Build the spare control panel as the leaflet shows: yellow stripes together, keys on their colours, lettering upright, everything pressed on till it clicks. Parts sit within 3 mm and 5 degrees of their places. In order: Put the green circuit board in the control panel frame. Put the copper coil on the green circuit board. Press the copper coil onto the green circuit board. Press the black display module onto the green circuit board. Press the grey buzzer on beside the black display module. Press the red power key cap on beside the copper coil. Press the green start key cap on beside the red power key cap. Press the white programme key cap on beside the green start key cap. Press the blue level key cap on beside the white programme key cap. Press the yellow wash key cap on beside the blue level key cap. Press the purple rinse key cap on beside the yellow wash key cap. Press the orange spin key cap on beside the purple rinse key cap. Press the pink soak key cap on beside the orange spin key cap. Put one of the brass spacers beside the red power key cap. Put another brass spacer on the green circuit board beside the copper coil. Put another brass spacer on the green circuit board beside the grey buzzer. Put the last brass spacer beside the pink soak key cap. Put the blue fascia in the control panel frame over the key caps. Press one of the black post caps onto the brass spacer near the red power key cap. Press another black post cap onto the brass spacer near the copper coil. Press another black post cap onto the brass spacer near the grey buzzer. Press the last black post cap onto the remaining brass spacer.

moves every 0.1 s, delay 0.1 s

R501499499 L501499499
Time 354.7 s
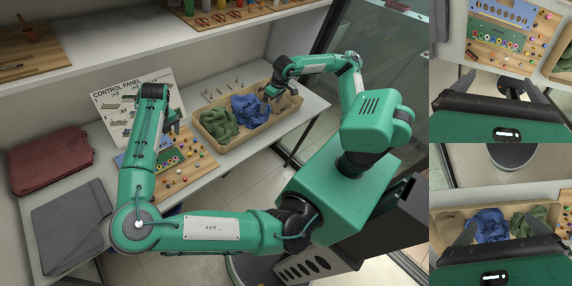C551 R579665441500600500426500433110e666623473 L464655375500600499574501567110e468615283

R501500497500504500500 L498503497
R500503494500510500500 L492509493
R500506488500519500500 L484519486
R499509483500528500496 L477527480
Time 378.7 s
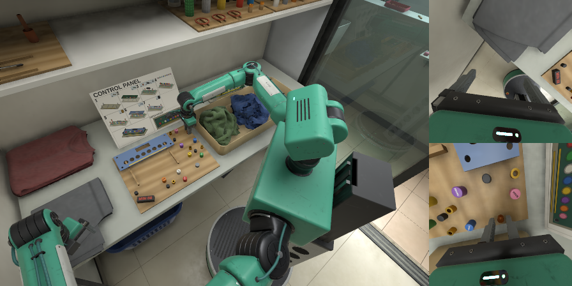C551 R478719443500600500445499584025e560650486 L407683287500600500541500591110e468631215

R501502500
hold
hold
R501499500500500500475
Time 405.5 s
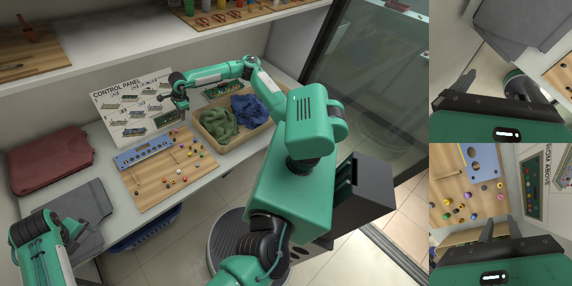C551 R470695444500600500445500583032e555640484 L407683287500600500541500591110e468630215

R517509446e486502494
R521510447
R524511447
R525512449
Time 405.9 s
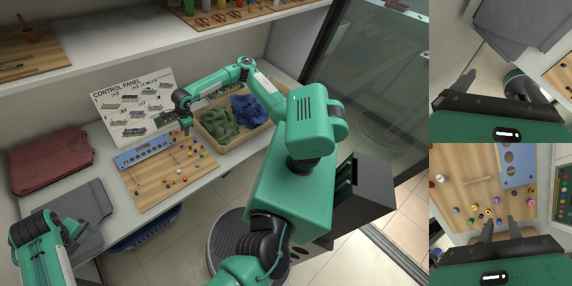C551 R477699421500600500445500583032e549641481 L407683286500600500541500591110e468630215

R526513450
R527513451
R526515452e476505485
R524518456
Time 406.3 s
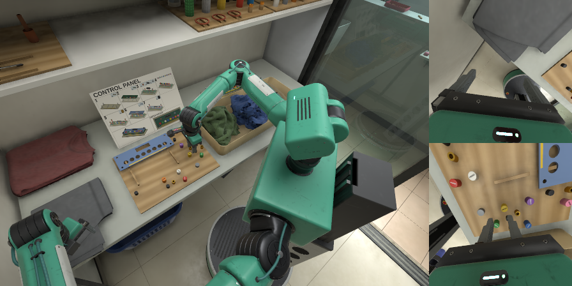C551 R488705400500600500445500583032e542643477 L407684286500600500541500591110e468630215

R517519469
R510518483
R505512495
R503505499
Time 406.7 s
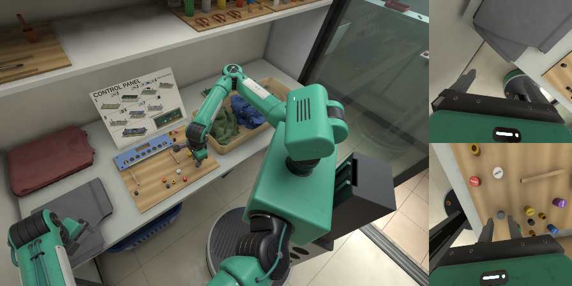C551 R493713389500600500445500583032e534647472 L407684286500600500541500591110e468631215

hold
R501499500500500501500
hold
R501499501
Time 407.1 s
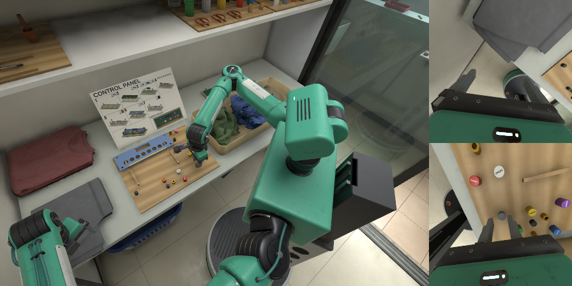C551 R494714389500600500445500583032e534648472 L407684286500600500541500591110e468630215

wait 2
R502499501
R502500502
R502500502
hold
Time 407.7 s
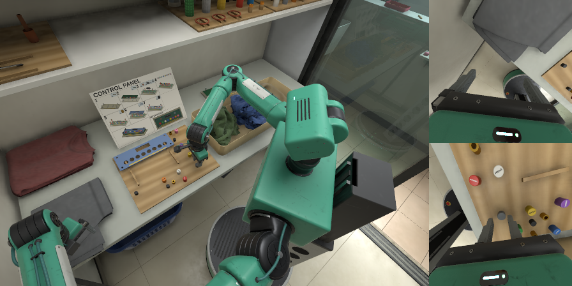C551 R494713389500600500445500583032e534648472 L407684286500600500541500591110e468631215

hold
R501504501
R500510501
R500513501
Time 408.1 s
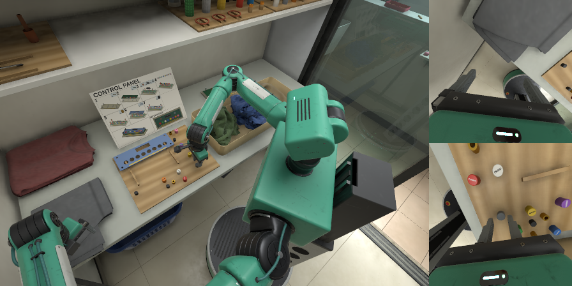C551 R494714389500600500445500583032e534648472 L407684286500600500541500591110e468630215

R501513501
R501510501
R502506500
R501502500
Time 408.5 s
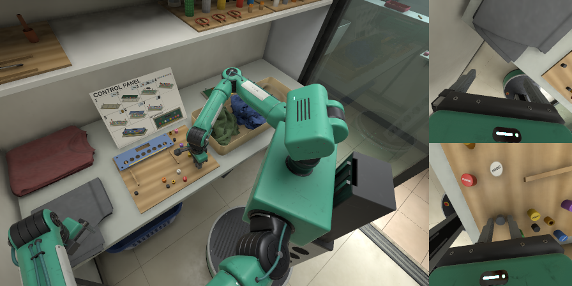C551 R494720390500600500445500583032e534651472 L407684286500600500541500591110e468631215

hold
hold
R501499500500500500468
hold
